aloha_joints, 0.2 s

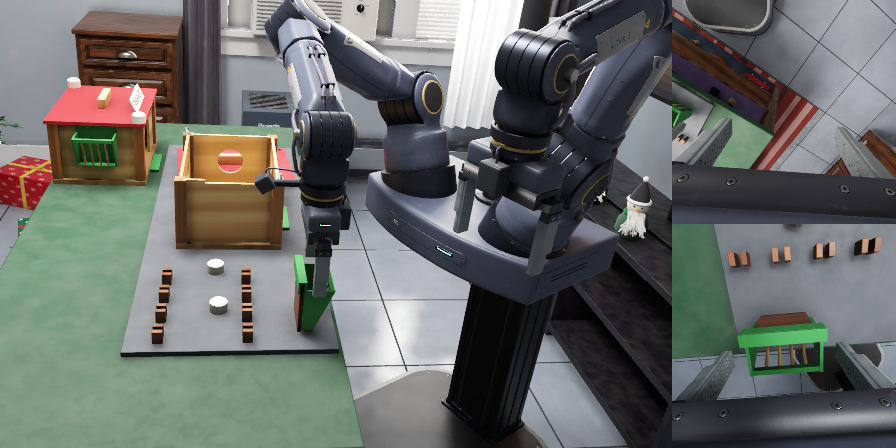R joints -10 63 41 78 -55 73 -85, 486 66 108, 1 0 -100, -49 -87 0, 110. L joints 5 9 -4 92 -20 77 -4, 419 344 273, 0 0 -100, 0 100 0, 110. Torso joints 528. Base. Camera 1052 793 660, -57 -69 -45, -80 60 8
[0.084, 0.162, -0.066, 1.604, -0.345, 1.336, -0.075, 1.00, -0.171, 1.097, 0.713, 1.365, -0.967, 1.276, -1.491, 1.00, 0.528, 0.000, 0.000, 0.000]

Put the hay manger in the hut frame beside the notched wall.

[0.084, 0.162, -0.066, 1.606, -0.345, 1.334, -0.074, 1.00, -0.154, 1.138, 0.703, 1.380, -1.006, 1.237, -1.474, 0.64, 0.528, 0.000, 0.000, 0.000]
